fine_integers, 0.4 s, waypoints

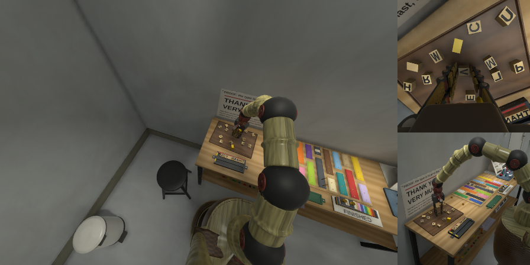R 683 63 36, 0 0 -100, -56 -83 0, 33. Base. Camera 49 211 956, 52 14 -84, 26 -96 0
68304,6329,3582,30055,-9120,-9,3309,0,0,0

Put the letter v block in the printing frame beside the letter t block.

68251,6321,3593,30115,-9011,54,1468,50,35,-1
